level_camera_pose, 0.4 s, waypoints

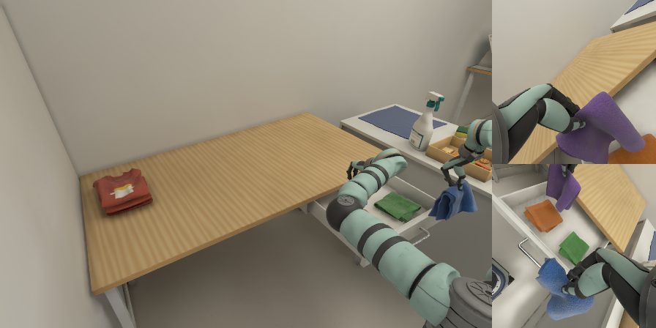R 670 614 757, 21 90 -38, -44 44 78, 4, tips 11 25 105, 18 41 105, 3 42 107. L 379 647 859, -5 98 20, 48 20 -86, 4, tips 13 -28 105, 18 -43 106, 2 -45 108. Base. Camera 1523, -2 55 84, 100 4 0
R668653439521590462456544578004t500500500i500500500m500500500 L595662465495598520548520414004t500500500i500500500m500500500 B500500500

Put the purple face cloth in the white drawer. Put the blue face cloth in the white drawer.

R673670430523588459457547577000t506540480i497477486m502484491 L589674477485593534545537419000t505461479i497525486m503518489
